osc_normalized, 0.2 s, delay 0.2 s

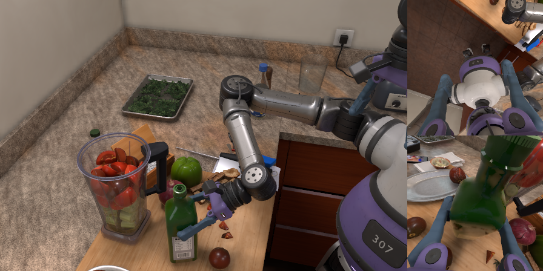R 577 -287 166, 80 -35 -48, -40 -92 0, 82. L 307 -32 509, 0 0 -100, 0 -100 0, 100. Camera 852 255 889, -42 -68 -61, -85 52 0

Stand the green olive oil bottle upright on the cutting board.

[0.003, -0.003, -0.006, 0.004, 0.003, -0.001, -1.00, 0.000, 0.000, 0.000, 0.000, 0.000, 0.000, -1.00]
